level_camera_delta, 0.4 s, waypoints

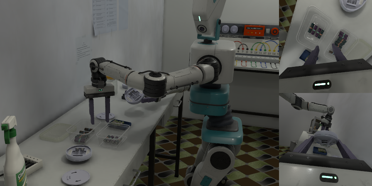R -14 525 1603, -58 -14 -80, -78 -17 60, 102. L -172 567 1374, 0 100 0, -93 0 -37, 58. Base. Camera 648, 0 30 95, 100 -2 0

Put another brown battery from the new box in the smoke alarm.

R500500500500500500490 L450499537500569501500 B500500500
